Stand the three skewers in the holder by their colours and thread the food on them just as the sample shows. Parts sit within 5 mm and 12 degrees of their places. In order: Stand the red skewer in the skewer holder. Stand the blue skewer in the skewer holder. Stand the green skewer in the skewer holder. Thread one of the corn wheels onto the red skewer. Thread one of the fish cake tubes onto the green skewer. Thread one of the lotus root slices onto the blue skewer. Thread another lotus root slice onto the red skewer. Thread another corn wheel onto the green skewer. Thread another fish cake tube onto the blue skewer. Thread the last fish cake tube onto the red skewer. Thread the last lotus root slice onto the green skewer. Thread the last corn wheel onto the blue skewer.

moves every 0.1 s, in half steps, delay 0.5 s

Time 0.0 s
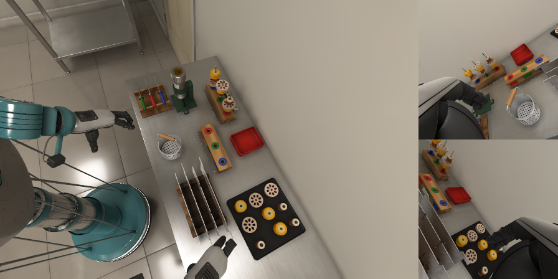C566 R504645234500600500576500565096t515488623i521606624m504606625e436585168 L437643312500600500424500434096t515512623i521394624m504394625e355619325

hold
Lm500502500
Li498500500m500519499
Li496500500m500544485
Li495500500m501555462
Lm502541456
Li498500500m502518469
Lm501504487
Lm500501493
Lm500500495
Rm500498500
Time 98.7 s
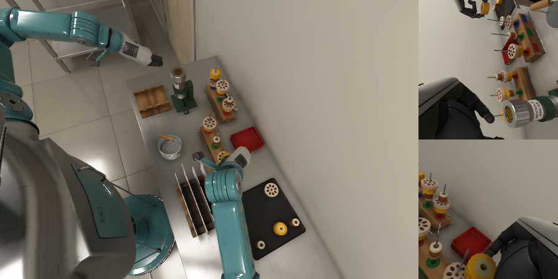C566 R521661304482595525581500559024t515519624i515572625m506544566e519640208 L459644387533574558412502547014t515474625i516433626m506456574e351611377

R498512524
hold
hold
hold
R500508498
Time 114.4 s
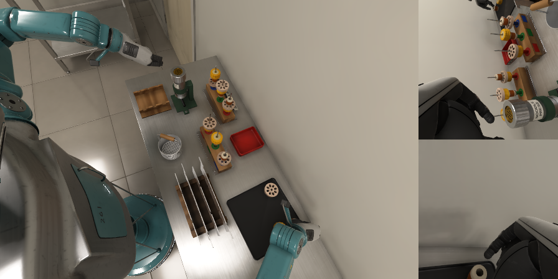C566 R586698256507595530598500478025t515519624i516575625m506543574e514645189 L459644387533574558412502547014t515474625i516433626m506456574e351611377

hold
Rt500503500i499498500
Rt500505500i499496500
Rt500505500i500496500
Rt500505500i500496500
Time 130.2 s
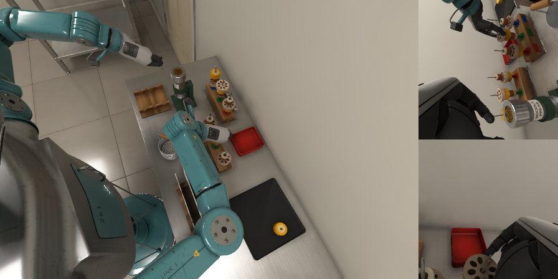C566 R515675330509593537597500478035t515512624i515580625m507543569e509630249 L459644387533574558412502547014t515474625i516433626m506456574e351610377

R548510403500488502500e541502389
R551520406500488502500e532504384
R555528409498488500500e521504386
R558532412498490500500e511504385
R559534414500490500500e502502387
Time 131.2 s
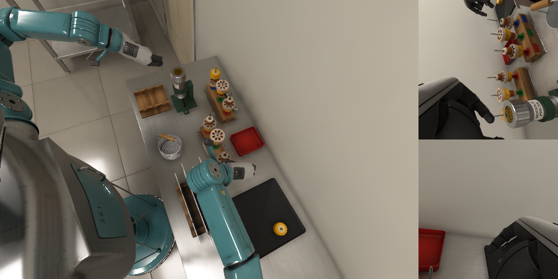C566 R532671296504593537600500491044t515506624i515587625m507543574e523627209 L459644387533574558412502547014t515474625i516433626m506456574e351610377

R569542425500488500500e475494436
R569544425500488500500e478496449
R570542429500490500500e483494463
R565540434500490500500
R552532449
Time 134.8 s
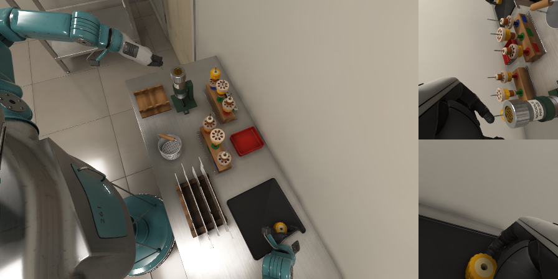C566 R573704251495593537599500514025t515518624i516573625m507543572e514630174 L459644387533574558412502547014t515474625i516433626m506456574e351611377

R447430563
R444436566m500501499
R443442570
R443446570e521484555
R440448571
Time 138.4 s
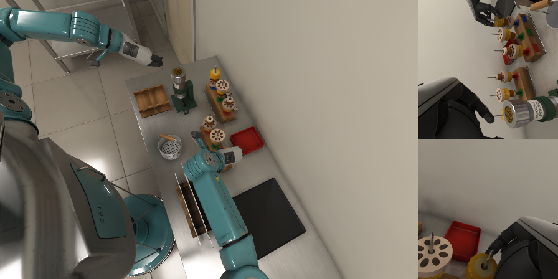C566 R522677313495593537599500514025t516519624i515573625m507544566e521628221 L459644387533574558412502547014t515474625i516433626m506456574e351610377

Rt500498500i500502500
R500494500t500497500i500502500
R500478500t500494500i500506500m500500501
R499456496i500506500m500499505
R500436475i500505500m500500506
R500424451m500500506e515454456
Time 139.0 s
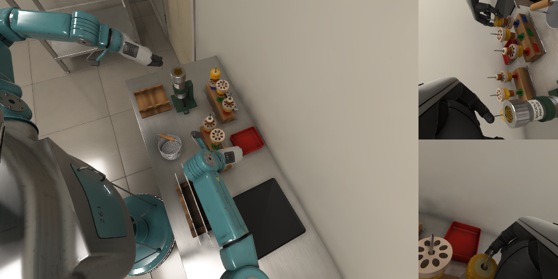C566 R522677313495593537599500514027t516517624i515575625m507544566e521628221 L459644387533574558412502547014t515474625i516433626m506456574e351610377

R501422430
R502424420m500500502
R503428416
R502432420m500500501 L500500500
R499446438
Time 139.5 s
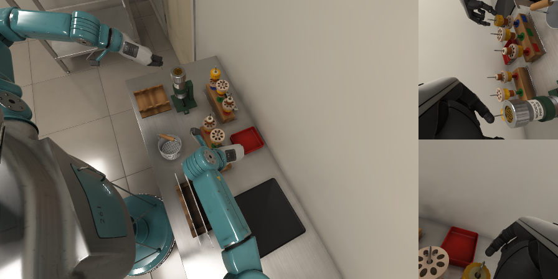C566 R522668311495593537599500514036t515512624i515581626m507543570e522624219 L459644387533574558412502547014t515474625i516433626m506456574e351610377

R500464459
R501482480
hold
hold
R500500500
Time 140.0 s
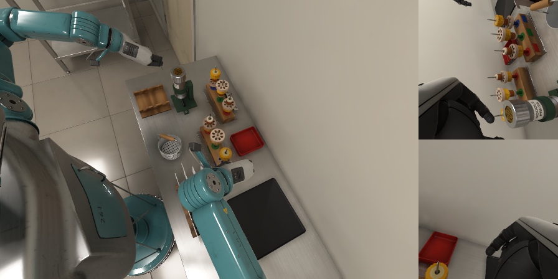C566 R523649291495593538599500514037t516511624i515582626m507544574e524613200 L459644387533574558412502547014t515474625i516433626m506456574e351611377

hold
hold
hold
hold
hold
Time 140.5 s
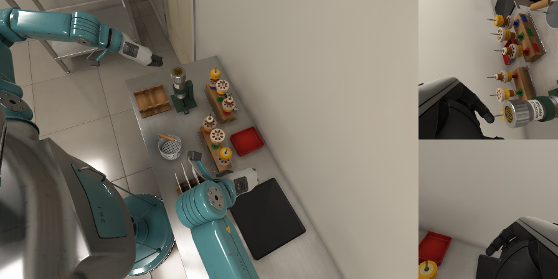C566 R523644285495593537599500514037t516511624i515582626m507544574e524611195 L459644387533574558412502547014t515474625i516433626m506456574e351611377

hold
hold
hold
hold
hold
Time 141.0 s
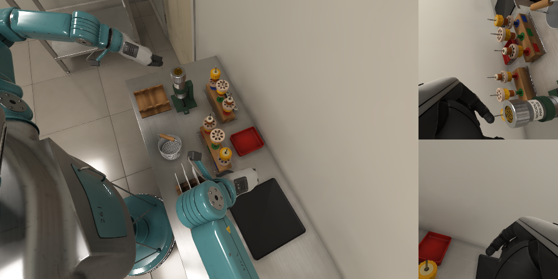C566 R522644285495593537599500514037t516511624i515582626m507544574e524611195 L459644387533574558412502547014t515474625i516433626m506456574e351611377

done
